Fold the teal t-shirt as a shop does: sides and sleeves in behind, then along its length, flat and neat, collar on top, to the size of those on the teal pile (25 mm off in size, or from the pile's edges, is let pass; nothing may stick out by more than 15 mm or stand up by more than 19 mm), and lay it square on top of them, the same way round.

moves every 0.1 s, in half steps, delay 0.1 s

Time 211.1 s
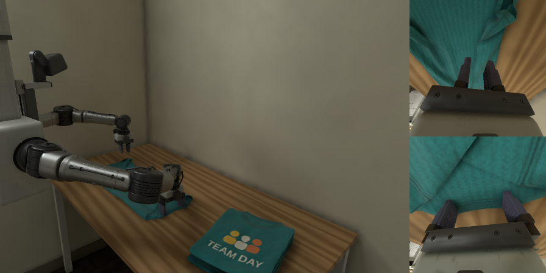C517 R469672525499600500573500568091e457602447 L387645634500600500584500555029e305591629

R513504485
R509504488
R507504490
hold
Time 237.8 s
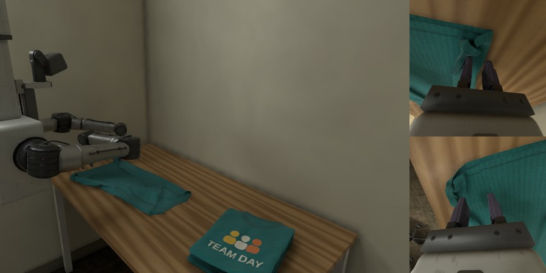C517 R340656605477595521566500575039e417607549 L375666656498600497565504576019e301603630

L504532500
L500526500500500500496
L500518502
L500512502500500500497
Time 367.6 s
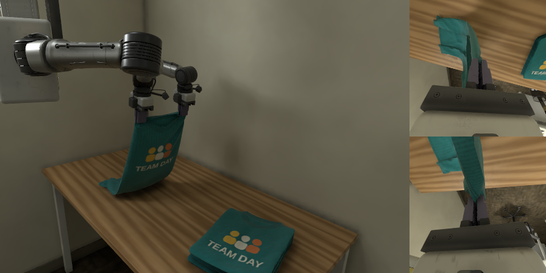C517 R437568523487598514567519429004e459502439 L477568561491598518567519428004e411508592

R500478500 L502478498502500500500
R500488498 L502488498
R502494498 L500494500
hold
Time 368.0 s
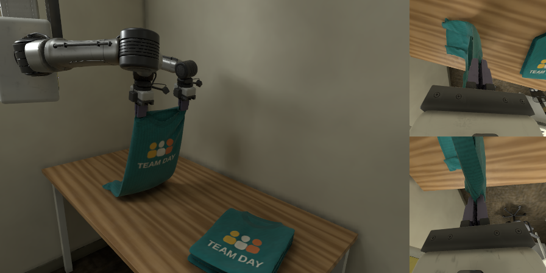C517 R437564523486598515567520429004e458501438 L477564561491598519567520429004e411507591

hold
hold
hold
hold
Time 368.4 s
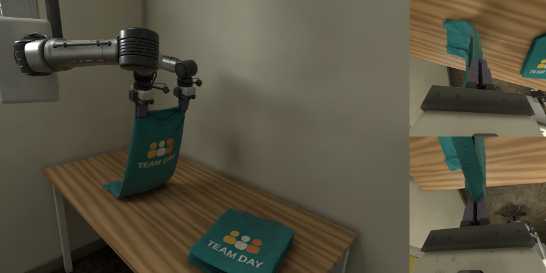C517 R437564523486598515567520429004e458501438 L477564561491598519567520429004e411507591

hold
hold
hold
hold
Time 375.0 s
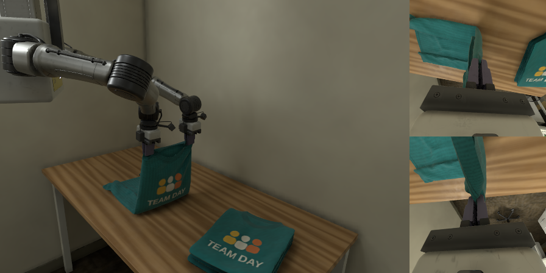C517 R445601514493600507569510428004e452519437 L486601551498599512569510428004e418530582

Re500506496 Le502504508
Re500506496 Le502506508
Re498510494 Le501508510
Re498510494 Le501506510
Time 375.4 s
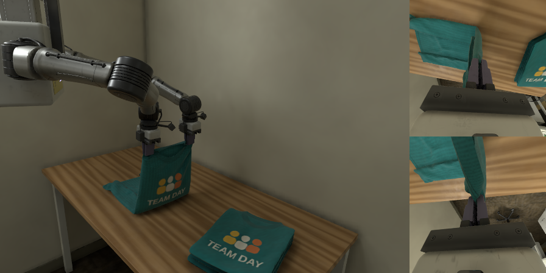C517 R445601514493600507569510428004e452521436 L485601551498599512569510428004e418531584

Re498510494 Le503508512
Re498512494 Le503510512
Re498514492 Le501512512
Re498514492 Le501512512
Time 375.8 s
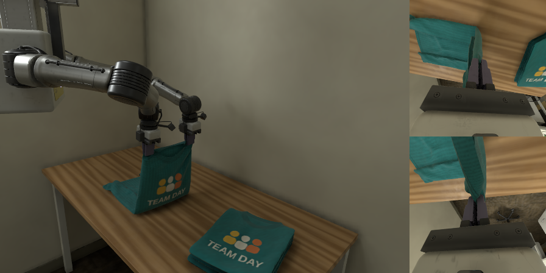C517 R445601514493600507569510428004e452523435 L485601552498599512569510428004e419533587

Re498516492 L500498500e501514512
R502498500e498518492 Le501516512
R500498500e496518492 Le501516510
Re496520492 Le501518510
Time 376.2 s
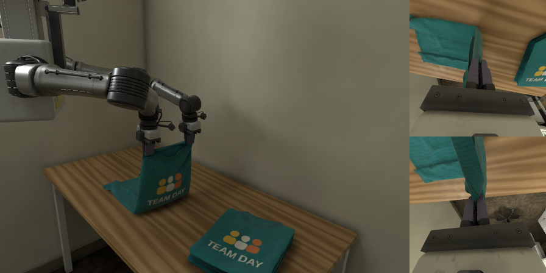C517 R446601514493600507569510428004e451527434 L485601552498599512569510428004e419536589

Re496520492 Le502518508
Re496520492 Le502518508
Re496520494 Le500518508
Re496522494 Le500520506
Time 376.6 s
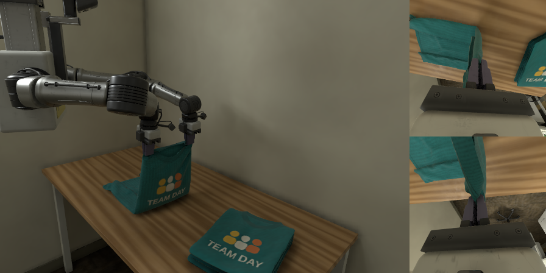C517 R446601514493600507569510428004e451531432 L485601551498599512569510428004e420540591

Re496520494 Le500518506
Re496520494 Le500518504
Re496520494 Le500518504
Re496518496 Le500516502
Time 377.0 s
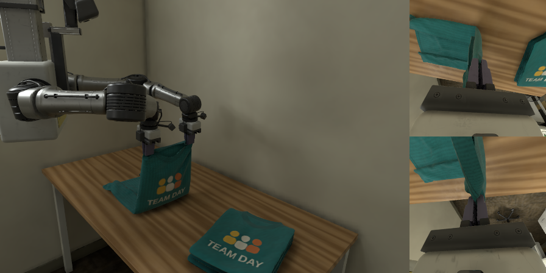C517 R446601514493600507569510428004e450536431 L485601552498599512569510428004e420544592

Re496518496 Le500516502
Re496518496 Le500516502
Re496516496 Le498514500
Re494518496 Le498516500
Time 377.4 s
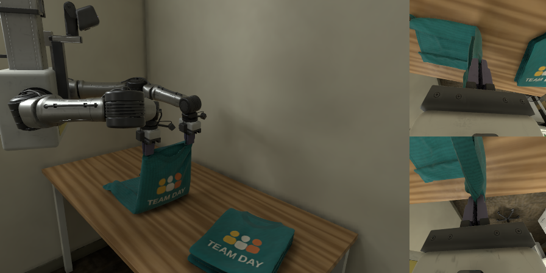C517 R446601514493600507569510428004e449539430 L485601552498599512569510428004e419547592

Re494522496 Le498520500
Re494522496 L500500500e498520500
Re494522496 Le498520498
Re494522498 Le498522498
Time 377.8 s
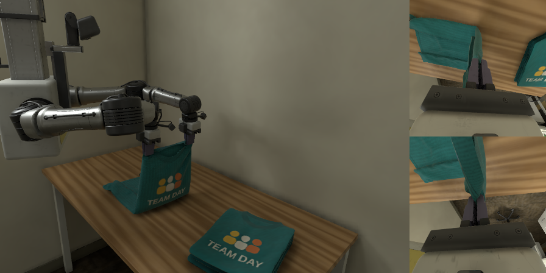C517 R446601514493600507569510428004e448544429 L485601552498599512569510428004e419551592

Re494522498 Le498520498
Re494522498 Le498518498
Re494520498 Le498516496
Re496516498 Le498516496
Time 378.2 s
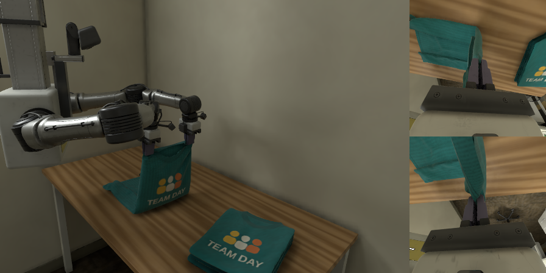C517 R446601514493600507569510428004e447549429 L485601552498599512569510428004e418555591

R500500500e496514500 Le498514498
Re496512500 Le498510498
R500502500e496512500 L500502500e498510498
Re498508500 L500502500e498508498
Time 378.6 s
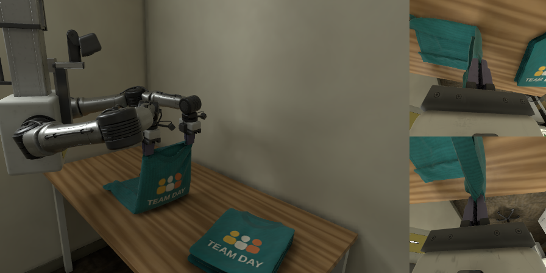C517 R446601514493600507569510428004e446551429 L485601551498599512569510428004e418558591

R500502500 Le500508498
hold
hold
hold
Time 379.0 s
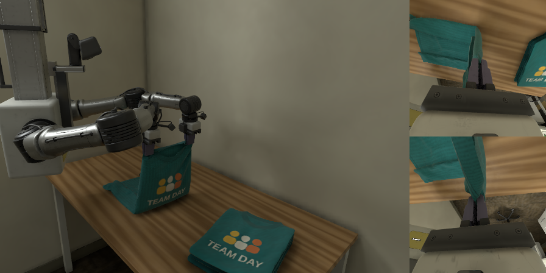C517 R446601514493600507569510428004e446552429 L485601551498599512569510428004e418559590

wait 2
R498502502 L500502502
R496502504 L498504504498500500500
R494504508498500498500 L494506508496500498500
R490508509496502496500 L487506511496500496500
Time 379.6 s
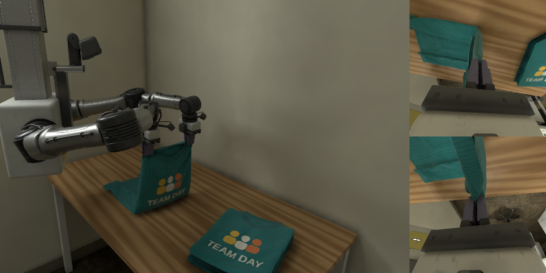C517 R445602514494600507569509428004e446552430 L485602552499599511569509428004e418559593

R485510515494502496500 L485510515496500496500
R481512519494500496500 L483512519494500496500
R477514523494500494500 L479514523492500494500
R473516525492500492500 L475516527490500493500
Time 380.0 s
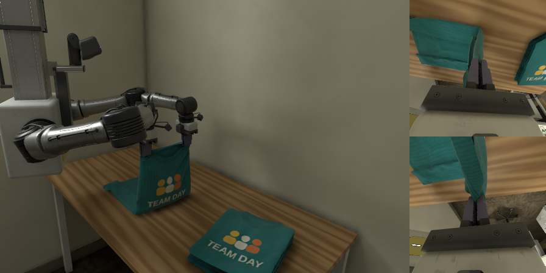C517 R440605519499600502568503427004e448550436 L480605557504600506569502427004e416560603

R471520529490500491500 L470520531488500493500
R468522532490500491500 L468522532488500491500
R466524534488500491500 L466522534488502491500e470508571
R466524534489500489500 L466524534488502491500
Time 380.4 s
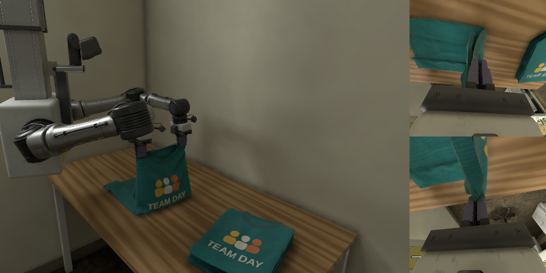C517 R434609526505600494568492428004e451548449 L474609563509600498568492427004e410562618

R468524532491500490500e506488572 L466524532488500491500
R468524532490500491500e504486572 L468526532488500491500
R468526530492500494500 L470528533490500493500
R468528532492500494500 L470528533492500496500
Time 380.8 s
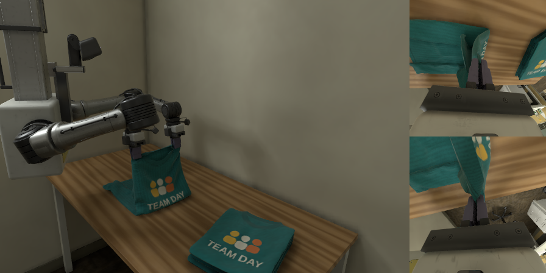C517 R427615532511599488568483428004e452546464 L467615570515598491568483428004e403566631

R468528530494500494500 L468528530492500496500
R468528530494500494500 L468530530492500496500
R470530531494500494500 L470530531494500496500
R470530531494500494500 L470530531494500496500
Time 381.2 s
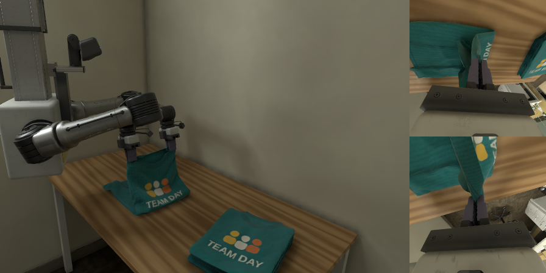C517 R421620538516597484567478429004e452548478 L461620576518597486567478429004e396571641

R471532529494500496500 L470530531492502494500
R470532531494500496500 L470532531492502496500
R470532531494500494500 L471534529492500496500
R471532529492500494500 L472532529492500496500
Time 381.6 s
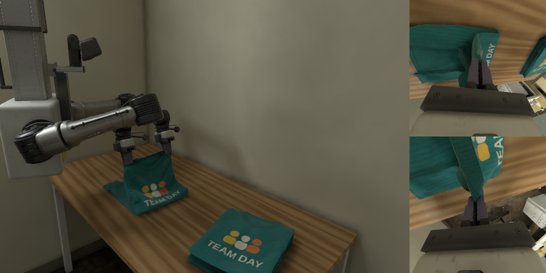C517 R415627545519596480566472430004e450551492 L455627582521596481566472430004e388576649

R471534529492500494500 L472534529492500496500e458516534
R472532529494500494500 L472534529492500496500
R472532529496500496500 L472534529494500496500
R472532529494500496500 L471532529494500496500
